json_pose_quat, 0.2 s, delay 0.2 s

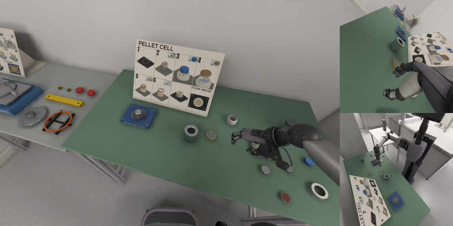R 375 -278 62, 1 0 -100, 61 79 1, 43, tips 13 12 105, 20 67 106, 5 67 106, -9 34 55. Base. Camera 125 -1 584, 62 1 -79, 2 -100 0
{"arm": {"position": [0.375, -0.278, 0.062], "rotation": [0.005, 0.320, 0.947, 0.002], "gripper": 0.043, "thumb": [0.013, 0.012, 0.105], "index": [0.020, 0.067, 0.106], "middle": [0.005, 0.067, 0.106], "ring": [-0.009, 0.034, 0.055]}, "base": [0.000, 0.000, 0.000]}

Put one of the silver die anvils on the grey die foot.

{"arm": {"position": [0.307, -0.364, 0.047], "rotation": [0.001, 0.288, 0.958, 0.001], "thumb": [0.013, 0.011, 0.105]}}
